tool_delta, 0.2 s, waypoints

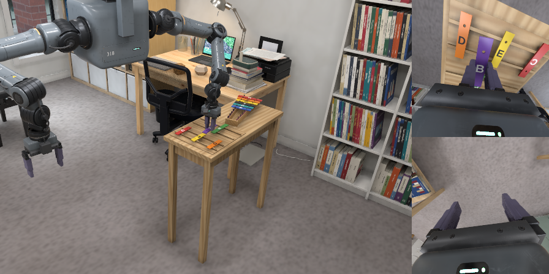R -518 753 1070, 0 100 0, 71 0 70, 94. L 74 921 1752, 0 100 0, -86 0 51, 24. Base. Camera 1808, 3 49 87, 100 -6 0

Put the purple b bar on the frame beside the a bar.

R500500500 L387501492500500441490 B500500500
